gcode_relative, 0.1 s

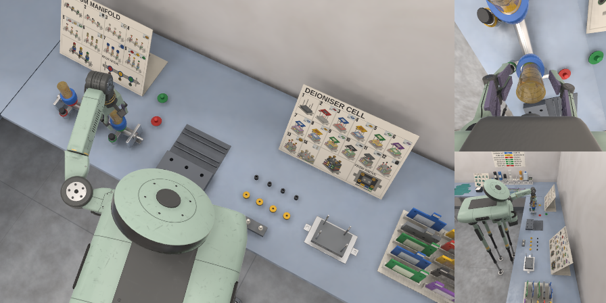R 560 390 134, 0 0 -100, 86 -51 0, 71. Base. Camera -153 -246 1771, 38 12 -92, 25 -97 -2

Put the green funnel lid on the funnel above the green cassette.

G91 G1 X0.9 Y-0.1 Z23.6
